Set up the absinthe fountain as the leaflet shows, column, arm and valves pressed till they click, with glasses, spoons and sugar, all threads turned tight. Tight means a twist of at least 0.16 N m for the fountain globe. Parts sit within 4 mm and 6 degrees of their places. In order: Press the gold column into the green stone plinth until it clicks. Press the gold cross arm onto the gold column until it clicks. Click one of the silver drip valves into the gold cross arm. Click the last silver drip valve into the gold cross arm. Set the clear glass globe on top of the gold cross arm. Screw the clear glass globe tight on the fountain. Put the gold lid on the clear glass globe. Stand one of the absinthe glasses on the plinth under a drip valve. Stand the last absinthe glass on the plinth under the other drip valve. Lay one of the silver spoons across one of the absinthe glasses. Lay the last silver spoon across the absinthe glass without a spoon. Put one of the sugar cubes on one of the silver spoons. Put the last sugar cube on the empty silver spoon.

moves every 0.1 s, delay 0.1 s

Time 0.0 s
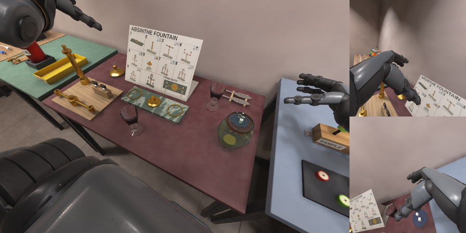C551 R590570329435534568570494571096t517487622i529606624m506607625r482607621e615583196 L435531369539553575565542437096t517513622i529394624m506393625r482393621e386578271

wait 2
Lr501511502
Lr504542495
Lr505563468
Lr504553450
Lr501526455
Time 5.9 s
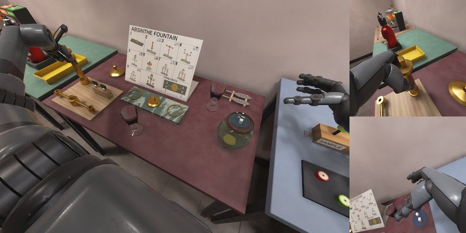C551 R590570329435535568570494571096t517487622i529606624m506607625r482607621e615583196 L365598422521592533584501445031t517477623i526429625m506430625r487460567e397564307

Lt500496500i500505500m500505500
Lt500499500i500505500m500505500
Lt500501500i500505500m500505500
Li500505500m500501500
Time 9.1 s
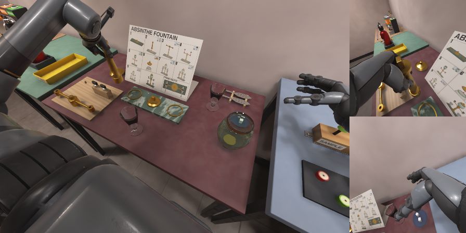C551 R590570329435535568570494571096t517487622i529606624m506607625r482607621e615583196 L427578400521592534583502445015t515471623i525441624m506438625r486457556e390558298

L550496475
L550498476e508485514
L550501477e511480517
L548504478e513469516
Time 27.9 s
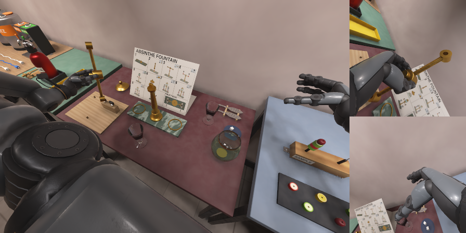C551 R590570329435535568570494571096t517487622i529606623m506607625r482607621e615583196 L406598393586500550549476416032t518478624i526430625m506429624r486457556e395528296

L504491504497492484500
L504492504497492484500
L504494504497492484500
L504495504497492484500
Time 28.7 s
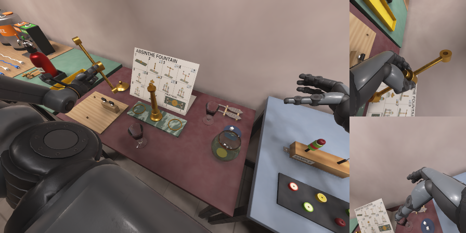C551 R590570329435535568570494571096t517487622i529606624m506607625r482607621e615583196 L409593397563470572549444434032t518478624i526430625m506429624r486457556e394526293

L504504500497494489500
L502501500498497495500
hold
Lt507449474
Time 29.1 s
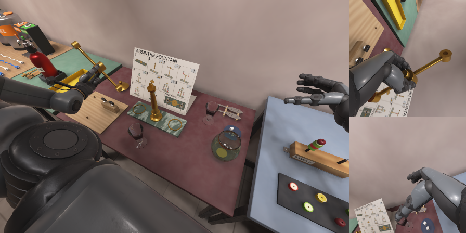C551 R590570329435535568570494571096t517487622i529606624m506607625r482607621e615583196 L409594397553466578546435440032t518478624i526430625m506429624r486457556e394527293

hold
hold
hold
hold
L500498499
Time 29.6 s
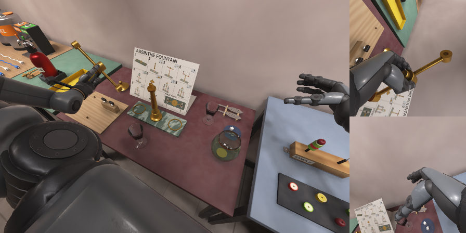C551 R590570329435535568570494571096t517487622i529606624m506607625r482607621e615583196 L409594397553466578546435440032t517478624i526430625m506428624r486457556e394527293

Le499502498
hold
hold
L501490501500498497500
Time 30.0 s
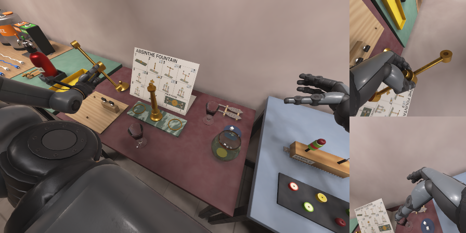C551 R590570329435535568570494571096t517487622i529606623m506607625r482607621e615583196 L409594397553466578546435440032t517478624i526430625m506428624r486457556e394527292

L501481502499496494500
L500470503498494490500
L501463503497492487500e495492470
L503463503496491486500
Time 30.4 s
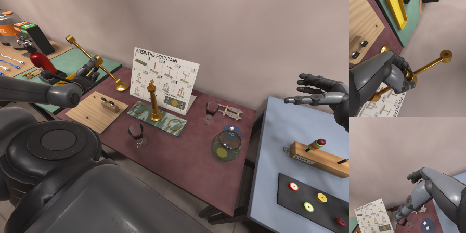C551 R590570329435535568570494571096t517487622i529606624m506607625r482607621e615583196 L409585398543462582542428445032t517478624i526430625m506428624r486457556e393524287

L504468502495491485500
L505474502495491485500
L506478502496491485500
L507482501496490485500
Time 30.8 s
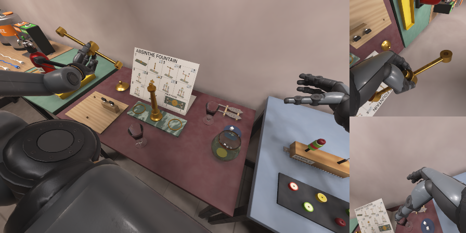C551 R590570329435535568570494571096t517487622i529606624m506607625r482607621e615583196 L410572400523462589532416456032t517478624i526430625m506428624r486457556e392522277

L507484500496490484500
L507487499496490485500
L508489499496490485500t507449474
L509492500495489485500
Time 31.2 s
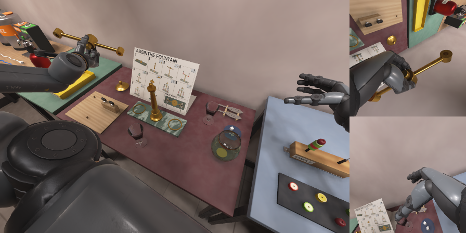C551 R590570329435535568570494571096t517487622i529606624m506607625r482607621e615583196 L412566400501465594518408465032t517478624i526430625m506428624r486457556e393518275

L509493500495489485500
L510494499496489485500
L510494499496489485500e501500506
L510496499496489485500e500502507
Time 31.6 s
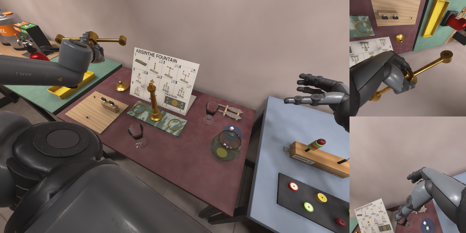C551 R590570329435535568570494571096t517487622i529606624m506607625r482607621e615583196 L415564400479474594502403474032t517478624i526430625m506428624r486457556e395515276

L510497498496489486500e500503508
R500500500 L510498498495488486500
L511497499496488485500
L512498499496489485500
